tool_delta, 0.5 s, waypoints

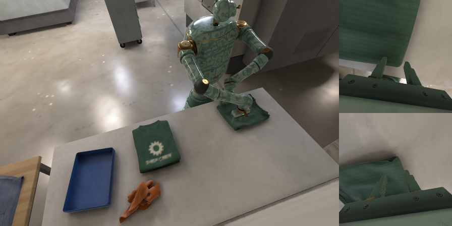R 415 969 647, 1 100 0, -95 1 -32, 46. L 355 971 814, 0 100 0, -95 0 -32, 46. Base. Camera 1853, -6 79 61, 100 7 0

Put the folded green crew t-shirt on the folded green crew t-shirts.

R501512502500500500500 L502513503499500500500 B500500500
